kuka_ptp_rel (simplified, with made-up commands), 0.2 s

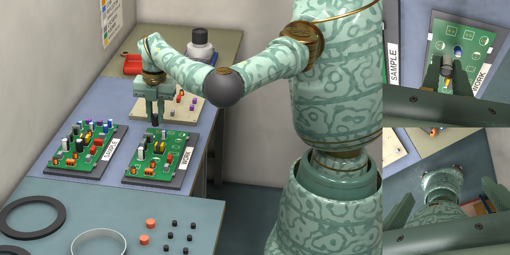R joints 145 36 -89 113 -94 123 -142, 402 -129 301, 0 0 -100, 0 -100 0, 110. L joints 112 78 -96 114 125 -107 -8, 467 394 71, 0 -1 -100, -98 -21 0, 19. Torso joints 178. Base. Camera -228 1787 953, 33 -80 -51, -92 -39 1

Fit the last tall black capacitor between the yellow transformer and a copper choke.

L: PTP_REL {A1 -0.86, A2 6.38, A3 1.09, A4 -0.55, A5 -0.07, A6 -0.78, A7 -6.50}
L: GRIP(0.0)
